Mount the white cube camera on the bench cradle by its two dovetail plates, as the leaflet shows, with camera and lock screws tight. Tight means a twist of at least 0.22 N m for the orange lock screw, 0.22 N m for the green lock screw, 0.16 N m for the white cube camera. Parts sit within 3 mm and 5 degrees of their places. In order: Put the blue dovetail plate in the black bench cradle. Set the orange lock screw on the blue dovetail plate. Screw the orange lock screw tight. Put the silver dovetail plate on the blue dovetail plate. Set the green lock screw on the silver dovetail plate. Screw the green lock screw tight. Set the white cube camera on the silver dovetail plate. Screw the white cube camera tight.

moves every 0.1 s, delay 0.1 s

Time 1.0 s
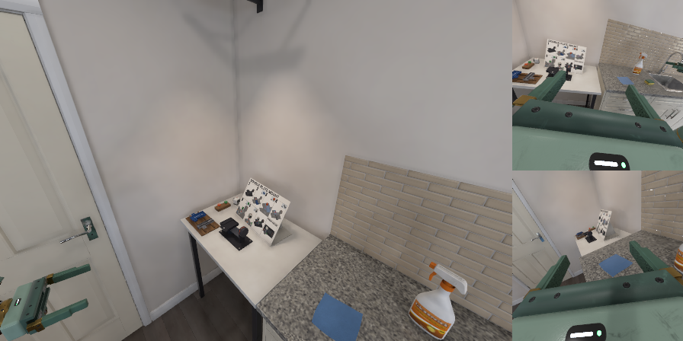C523 R598632299459507591591505541110e600606183 L389618337580507560560502420110e380592245 E515523

hold
L500500501
L502499504501499500500
L504497509502498499500
L507496515503497499500e502503505
L510495521505495498500e503503507
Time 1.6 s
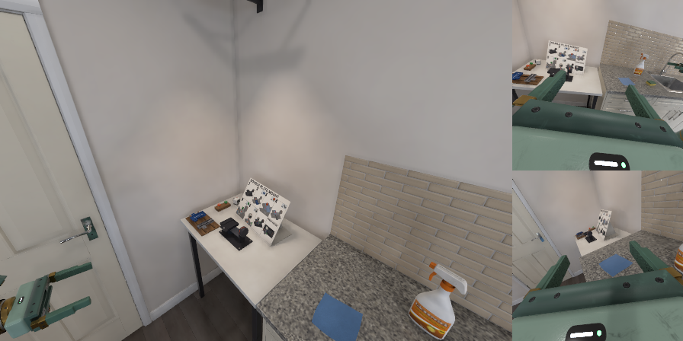C523 R598632299459507591591505541110e600606183 L390617339579506561561503421110e380593246 E515523

L513492527506494497500e505506510
L515489533506493497500e506507513
L517486538506491496500e507508514
L519482542506489494500e509509516
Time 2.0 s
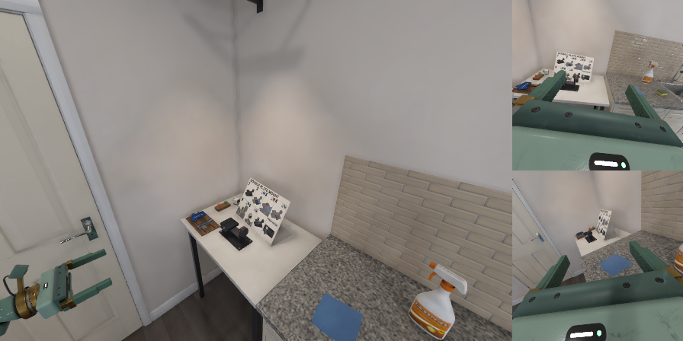C523 R598632299459507591591505541110e600606183 L396614351574498567567507426110e382595251 E515523

L521479544506488492500e510509518
L522476546505488492500e511508521
L524475548503487491500e512507523
L526474548500487489500e513505525
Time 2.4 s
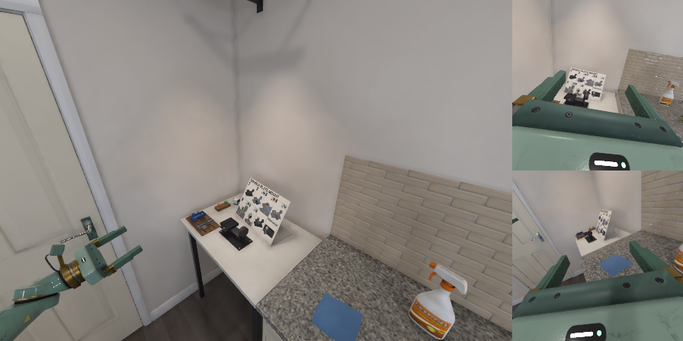C523 R598632299459507591591505541110e600606183 L405606370561484578579505439110e386599259 E515523

L528473546498487488500e513503526
L530474544495488488500e513501528
L534476541492490489500e514499529
L537479537490491490500e514496530
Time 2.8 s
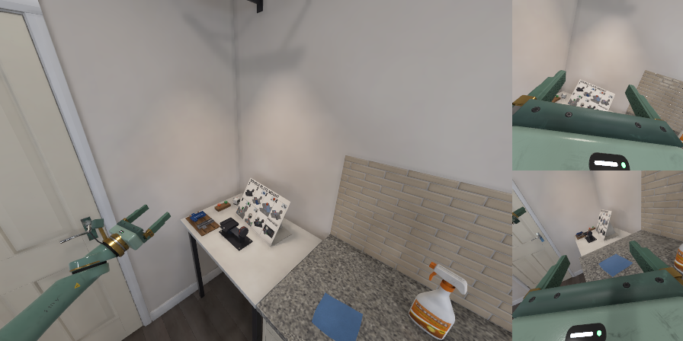C523 R598632299459507591591505541110e600606183 L417594391542478588588489455110e392600271 E515523

L541481533487492491500
L544485527485494493500
L547488520484496495500e512488530
L549491513482498498500e512486529
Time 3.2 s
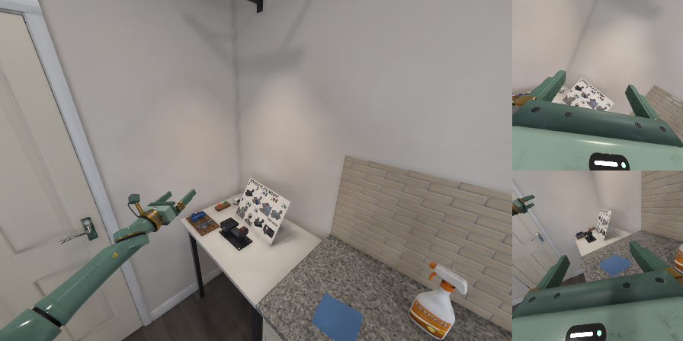C523 R598633299459507591591505541110e600606183 L435587406530489595590470468110e398597285 E515523

L549495506481500502500e511483527
L548496499481502504500
L544498493483503506500
L540499488484503509500
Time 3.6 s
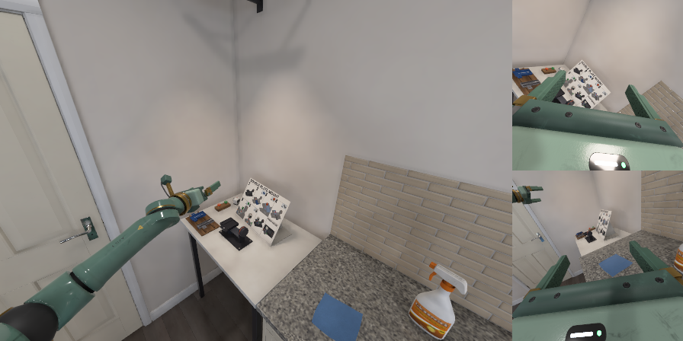C523 R598632299459507591591505541110e599606183 L456584410529515594591464478110e404591297 E515523

L536500484484503511500e509479521
L529500482486504513500e506477518
L523500481488504514500e506479516
L517500481489503513500e506482513
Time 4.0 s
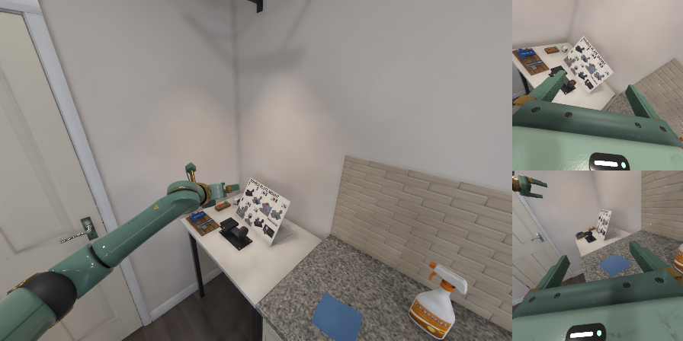C523 R598632299459507591591505541110e599606183 L472584403529541587595475480110e407582306 E515523

L512500482491503512500e505483511
L509499484493503511500e504484509
L506499486494502510500e504487508
L504499489495502509500e504490506
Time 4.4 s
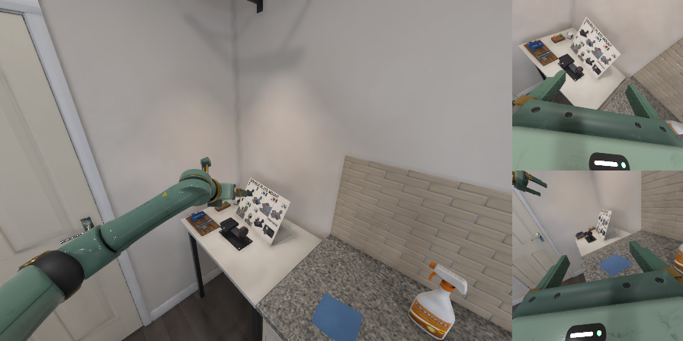C523 R598633299459507591591505541110e599606183 L478584395523556579597490478110e410575311 E515523

L502499492497502507500e502492504
L501499495498501504500
L500500497499500502500
hold
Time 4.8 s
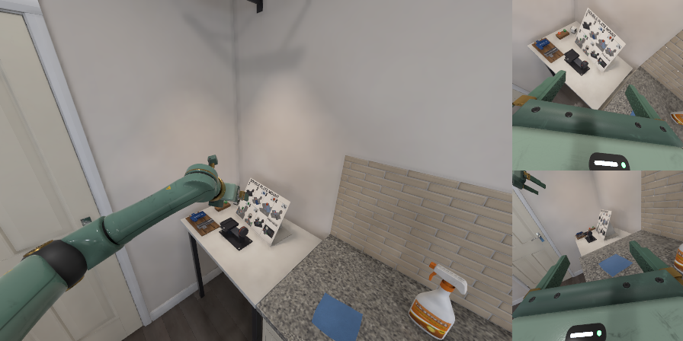C523 R598633299459507591591505541110e599606183 L479584392519563576597500476110e411571313 E515523

hold
R497489506500498492500
R493478513500496483500
R490469520501492473500
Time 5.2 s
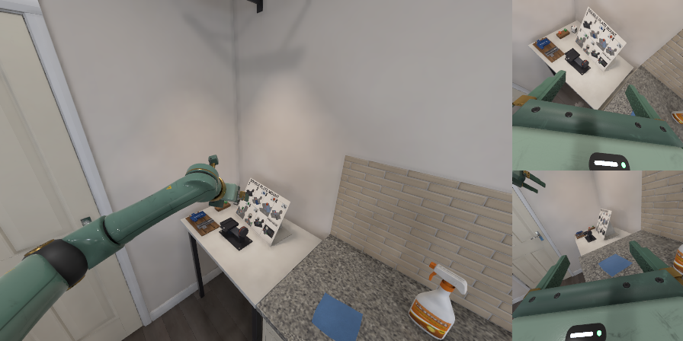C523 R597629301458510590590497543110e604603184 L479584391519563576597500476110e411571313 E515523

R488464524501488465500
R488462525502485460500
R487464523503482460500
R487464521503479461500
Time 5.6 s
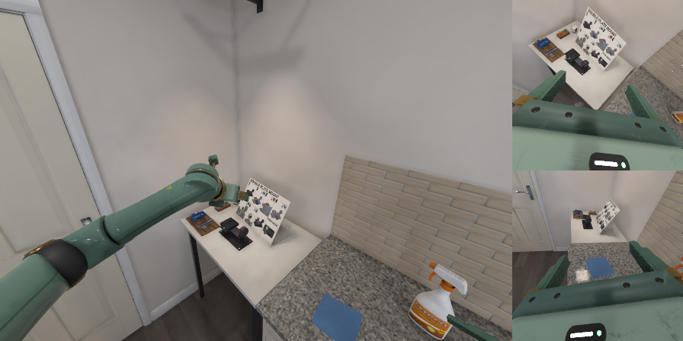C523 R593617309453529584572458555110e623588193 L479584391518563576597500476110e411571313 E515523

R489464520503477462500
R490463520504475464500
R490463521503475468500
R489462522503476472500
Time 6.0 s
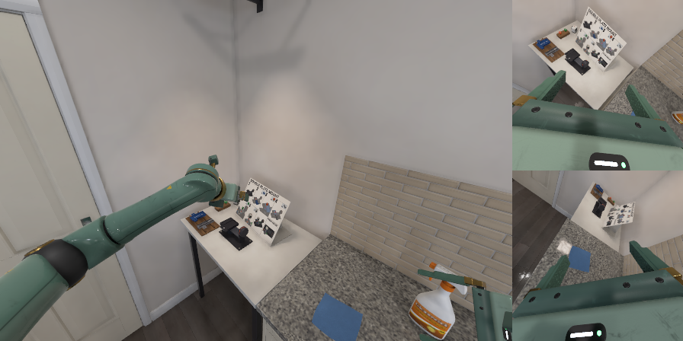C523 R587601318450552569516427567110e635571211 L479584391518563576597500476110e411571313 E515523

R489464520502479478500
R492476513501486487500
R497490504
hold
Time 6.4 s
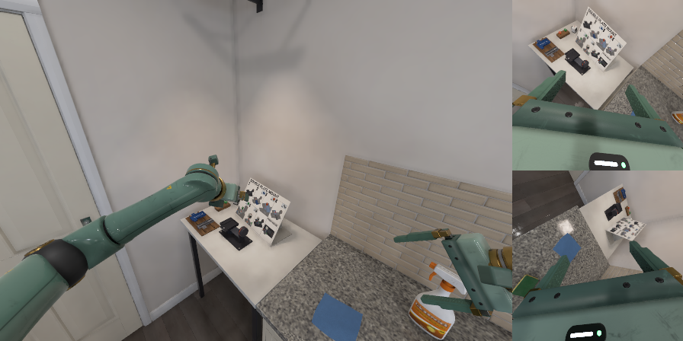C523 R583588326451567556472427562110e634570230 L479584391518563576597500476110e411571312 E515523

hold
R500500499500500500500
hold
B500501500
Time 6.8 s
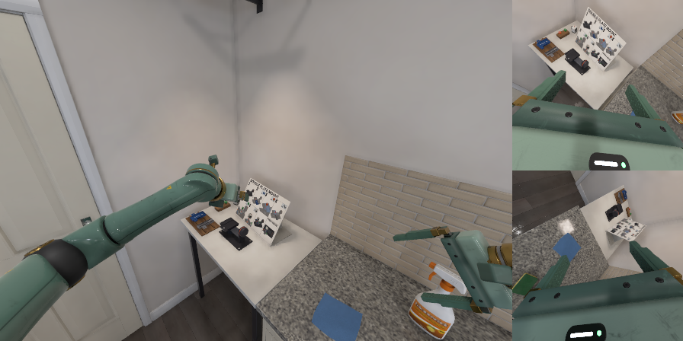C522 R583587327451567556471427562110e634570231 L479584392519563576597500476110e411571313 E515523

B502505498
B504510496
B506516494
B509522492
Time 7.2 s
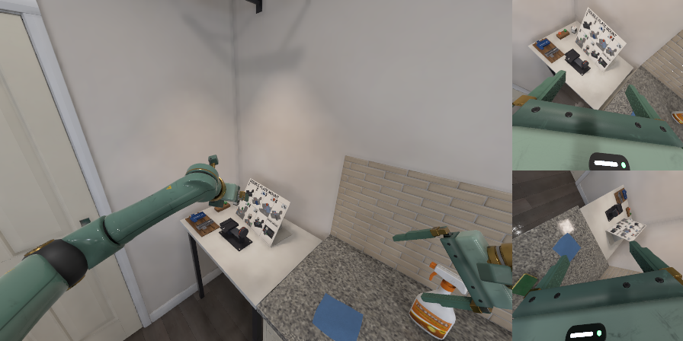C522 R583588327451567556471427562110e633570231 L479584392518563576597500476110e410571313 E515523

B511527490
B513532489
B515538487
B517542484
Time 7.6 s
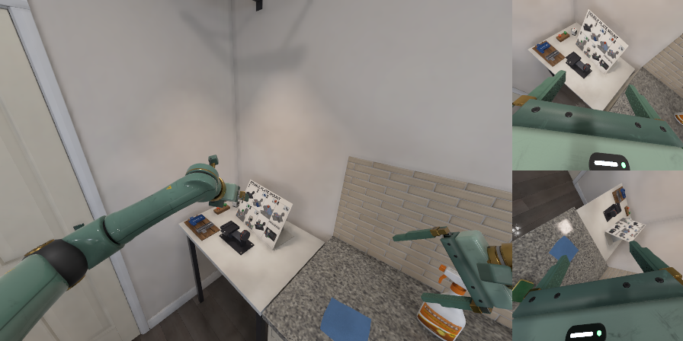C523 R583588327451567556471427562110e634570230 L479584391518563576597500476110e411571313 E515523

B519546483
B521551482
B522554481
B523557479
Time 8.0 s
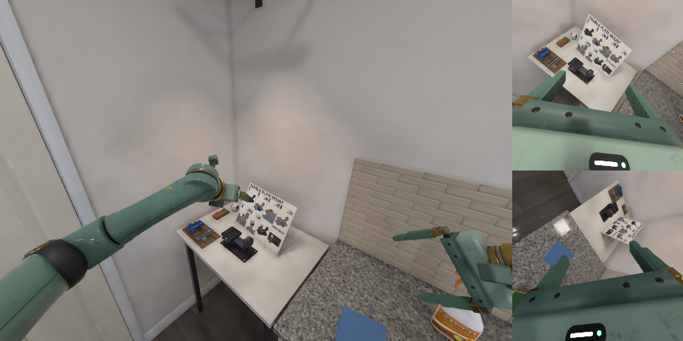C522 R583587327451567556471427562110e634570231 L479584392518563576597500476110e411571313 E515523

B525560478
B526561478
B527565476
B527566476
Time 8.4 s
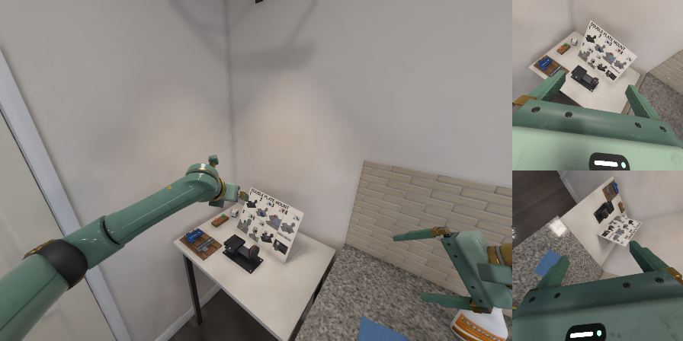C522 R583587327451567556471427562110e634570231 L479584392518563576597500476110e411571313 E515523

B528567476
B528568475
B528567475
B528567476
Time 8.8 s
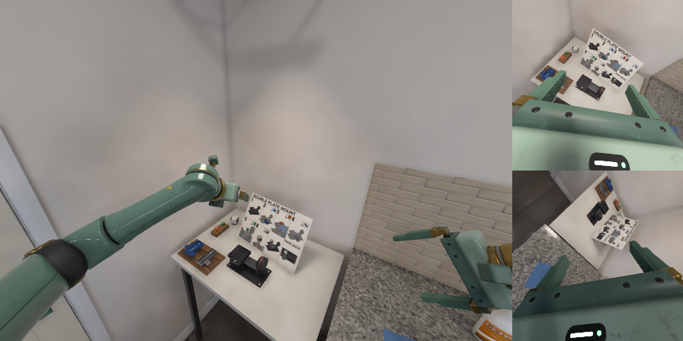C523 R583587327451567556471427562110e634570230 L479584391519563576597500476110e411571313 E515523

B527566477
B526564477
B526562477
B525559478
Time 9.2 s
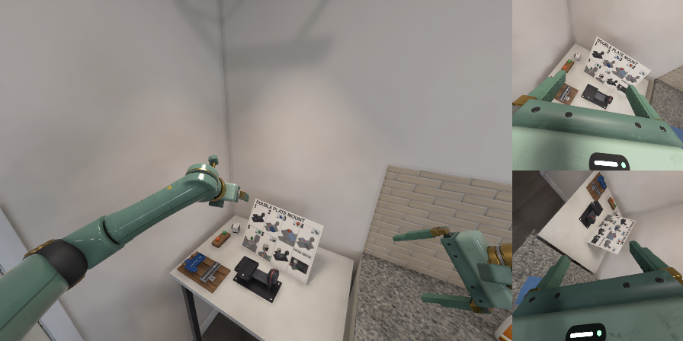C523 R583587327451567556471427562110e631570231 L480584391519563576597500476110e409571316 E515523

B523555480
B521553481
B519549483
B519545484
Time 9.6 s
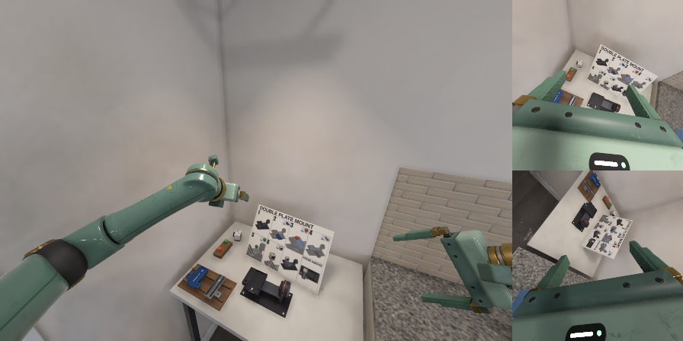C523 R583588326451567556471427562110e632570231 L479584391519563575597500476110e409571315 E515523

B517539485
B514536487
B512530489
B510525491
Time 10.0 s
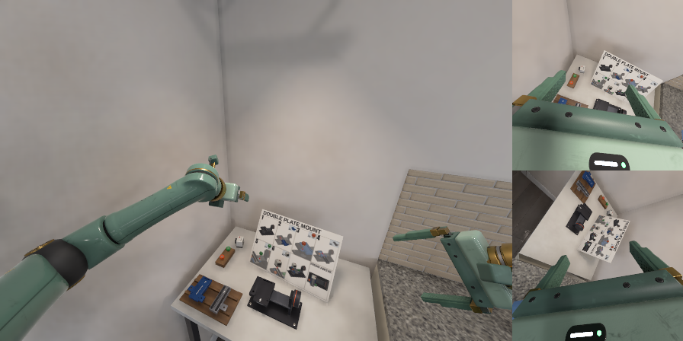C523 R584588326451567556471427562110e634570230 L480584391519563575597500476110e411571312 E515523

B507520493
B506515495
B504508497
hold
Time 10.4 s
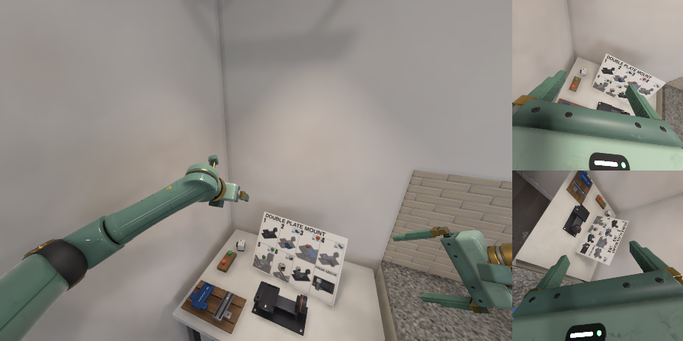C523 R584587327451567556471427562110e635570230 L480584391519563576597500476110e412571313 E515523

hold
hold
L499499499
hold
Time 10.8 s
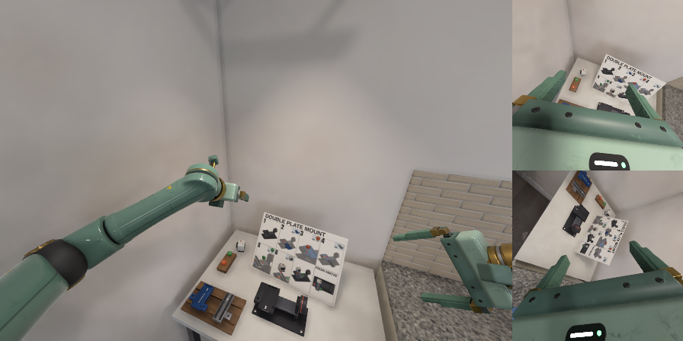C522 R583588327451567556471427562110e634570231 L479584392518563576597500476110e410571313 E515523

hold
hold
hold
R500499499
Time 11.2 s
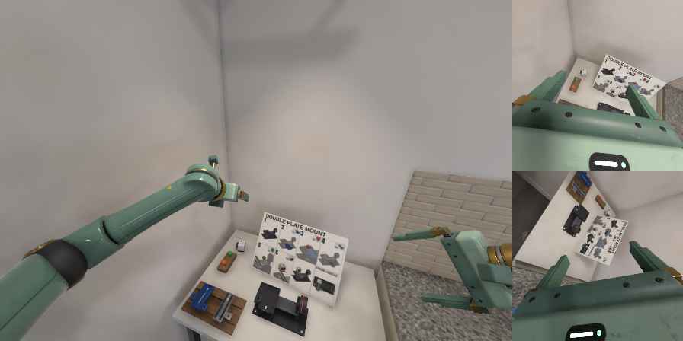C523 R583588326451567556471427562110e634570230 L479584391519563576597500476110e411571312 E515523

hold
R499500500
R500503500 L500502500
R500507499e501505500 L500506499e499505500
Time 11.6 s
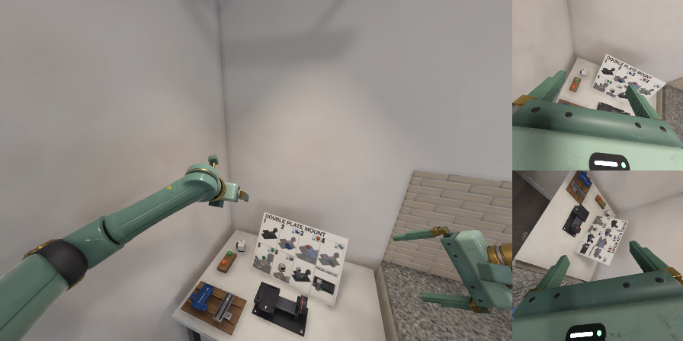C523 R583587327451567556471427562110e634570230 L479584392519563576597500476110e411571313 E515523

R500510499e501509500 L500511499e498509501
R500514500e501513500 L500515500e499513501
R500517500e501515500 L500517500e499516501
R500521500e501519499 L500522500e499520500
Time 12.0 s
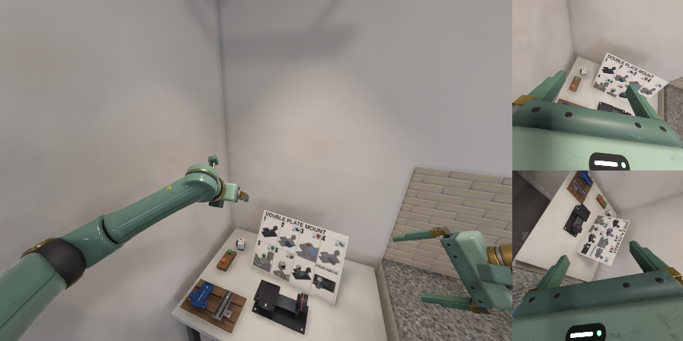C523 R583588326451567556471427562110e634569230 L479584391518563576597500476110e410570313 E515523

R500525499e501520499 L500525500e498521500
R500525499e501521499 L500525499e498521500
R500523500e501521500 L500523499e499522500
R500521500e500520500 L500520500e500521501
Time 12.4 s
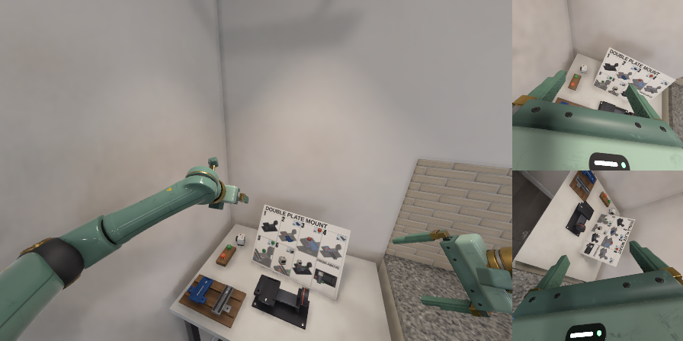C523 R583589326451567556471427562110e634569229 L479585391518563576597500476110e410570312 E515523

R500520500e501519500 L500520500e499519501
R500520499e501520500 L500520499e499519501
R500521499e501521500 L500521499e499521501
R500521500e501521501 L500521500e499521501
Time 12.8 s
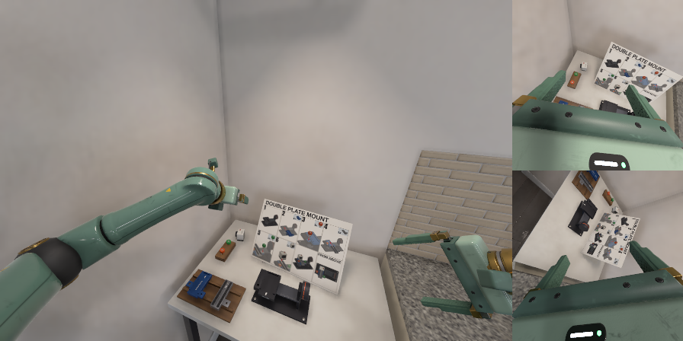C523 R583589325451567556471427562110e635568229 L479586390518563576597500476110e409570312 E515523

R500521500e501521501 L500521500e499521501
R500520500e501520501 L499520500e499521501
R500520500e501519500 L499520500e499520501
R500520499e501519500 L500520499e499519501
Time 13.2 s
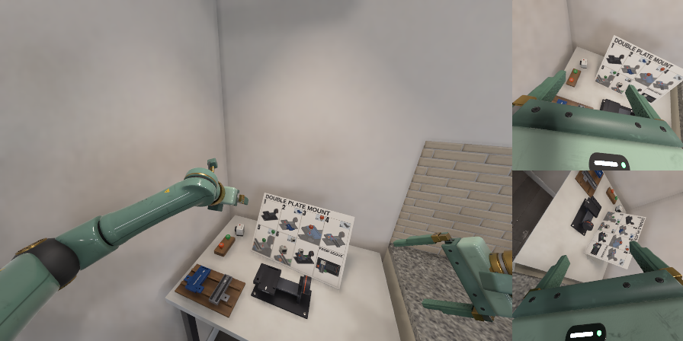C523 R583589324451567556471427562110e635568228 L479586389519563576597500476110e408570312 E515523

R500519499e501519500 L500520499e499519502
R500519500e501519501 L500519500e499520502
R499520500e501519501 L500520500e499520502
R499520500e501519501 L500519500e499520502
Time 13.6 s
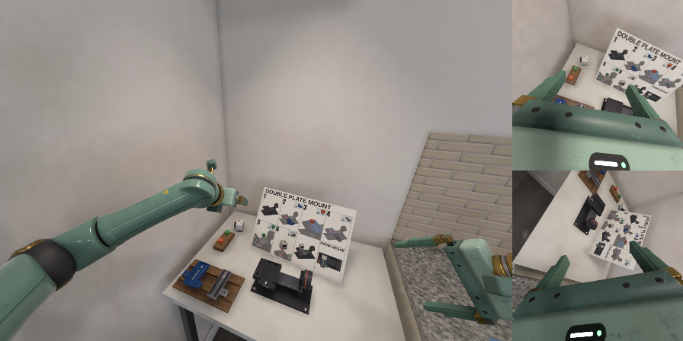C523 R583589323451567556471427562110e635568227 L479586388518563576597500476110e408570311 E515523

R500520499e501519501 L500520500e499520502
R500519499e502519501 L500519499e499520502
R500521500e502520501 L500521499e499521502
R500521500e502520501 L500521500e499521503
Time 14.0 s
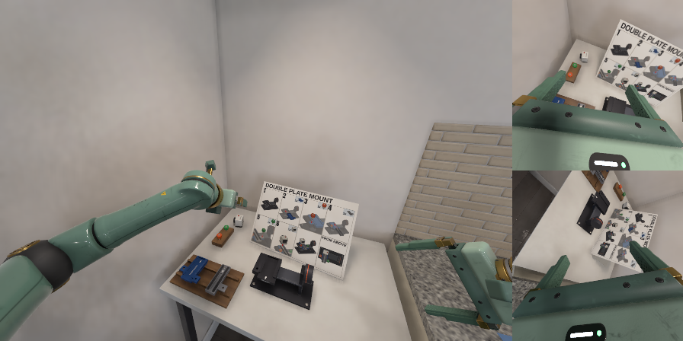C523 R582589321451567556471427562110e635567225 L478586386518563576597500476110e407570310 E515523

R500520500e502520501 L500520500e499521503
R500520499e502520501 L499520500e499521503
R500521499e502521501 L499521500e499522503
R499521500e502520501 L500521499e499521503
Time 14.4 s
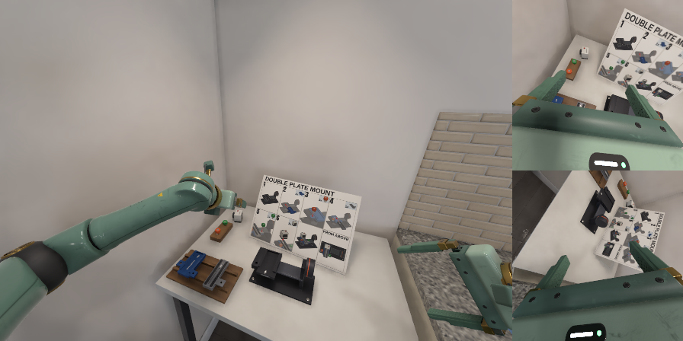C523 R582589319451567556471427562110e635566223 L477586384518563576597500476110e406569309 E515523

R499521500e502520501 L500521499e499521503
R500519499e502519501 L500519500e499520504
R500517499e503518501 L500517500e499519505
R500512500e502516502 L500512499e499516505
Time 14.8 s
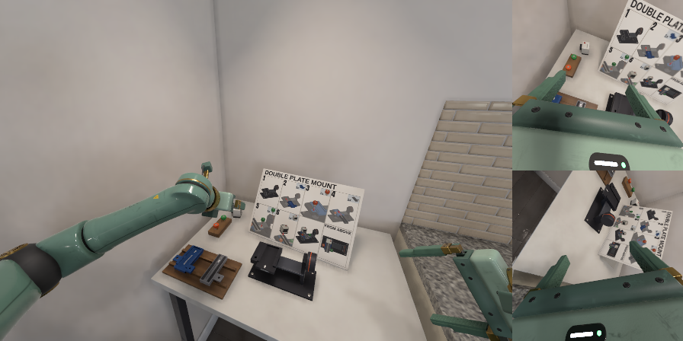C523 R581589316451567556471427562110e636566220 L477585381518563576597500476110e404570308 E515523

R500509499e501511501 L500508499e499511503
R500504499 L500503499
hold
hold
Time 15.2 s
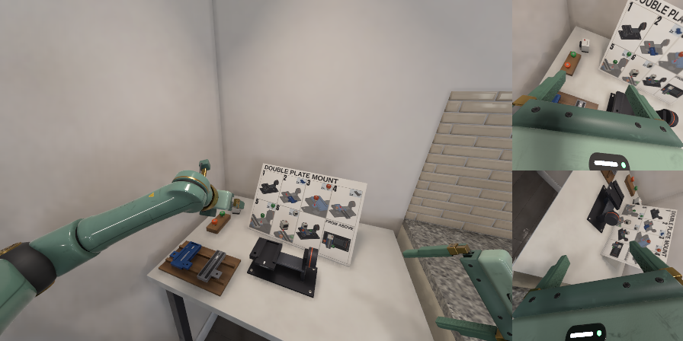C523 R580587315451567556471427562110e636565219 L476583380518563576597500476110e403568307 E515523

hold
hold
hold
hold
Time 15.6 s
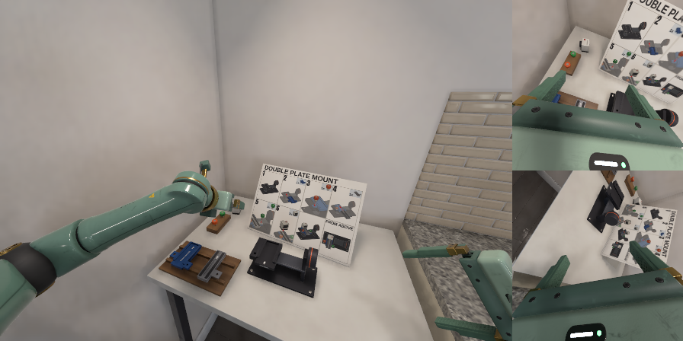C523 R580587315451567556471427562110e636565219 L476583380518563576597500476110e403568307 E515523

L499502500500501500500
L499506500499503500500e500510497
L498510500498504500500e501518494
L496515499497505499500e501524491
L491519500497506499500e499528487
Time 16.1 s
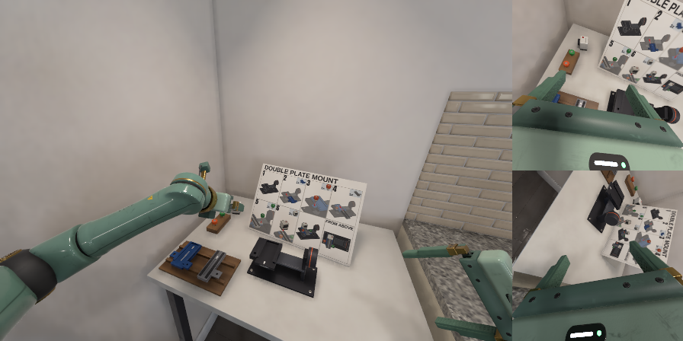C523 R580587315451567556471427562110e636565219 L476586380521564574596500472110e403572306 E515523

L485524500497507499500e498532482
L478527501498506500500e498533477
L470531500498504500500e497534473
L464533498498503500500e496533470
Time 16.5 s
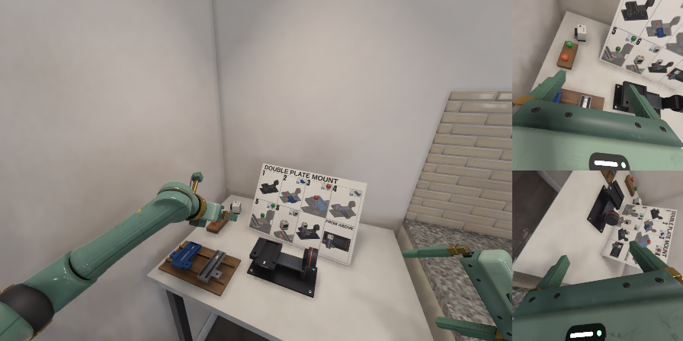C523 R580587315451567556471427562110e636565219 L470596380529567568593497463110e403585298 E515523

L459534497499502501500e495529469
L455534495499500503500e495525468
L457530493499499503500e495520471
L462525492499499503500e495515475
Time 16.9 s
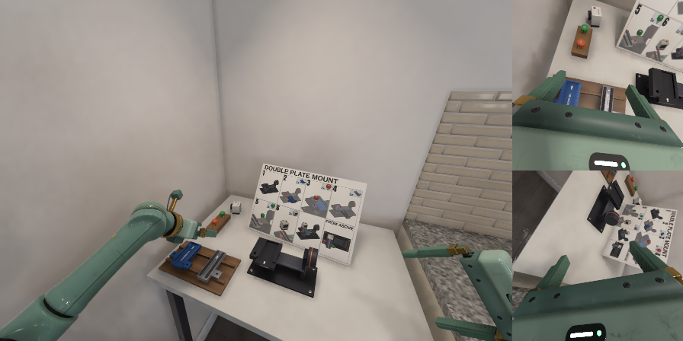C523 R580587315451567556471427562110e636565219 L452611378531569566592497461110e400598284 E515523

L470519493500499503500e497510480
L481512495500499502500e499506488
L491505498
hold
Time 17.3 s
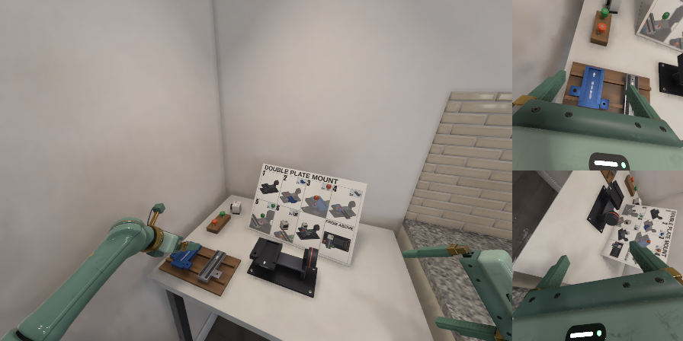C523 R580587315451567556471427562110e636565219 L439619375528570565592499462110e399603276 E515523

L500499500
hold
hold
hold
L501511503500500501474
